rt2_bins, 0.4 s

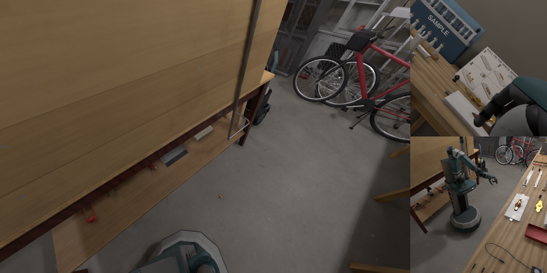R 449 207 974, 41 20 -89, 80 39 45, 24, tips 15 20 124, 15 74 125, 6 44 74. Base. Head 155 52. Camera -128 205 1423, -56 26 -79, 43 90 0

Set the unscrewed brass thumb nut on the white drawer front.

0 128 128 128 128 128 128 190 128 128 128 128 128 128 128 128 128 128 128 155 128 128
